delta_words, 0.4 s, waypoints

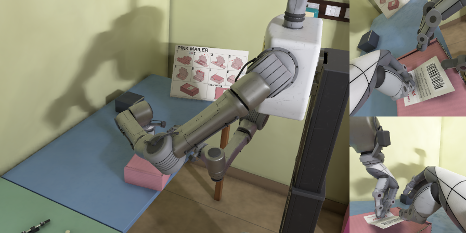R 11 907 1347, -74 53 42, -11 -71 70, 35, tips 14 25 134, 25 76 135, 7 76 136, -11 77 131. L -76 960 1362, -1 99 -15, -11 -15 -98, 0, tips 18 -45 133, 24 -51 133, 7 -46 131, -11 -55 131. Base. Camera 1051, 2 51 86, 100 -3 0

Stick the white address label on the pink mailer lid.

R down 1 tipaway 0 close 1t500500500i500500500m500500500r500500500 L down 13 near 4 tipnear 1t504478490i498508497m499498501r500500500 B500500500
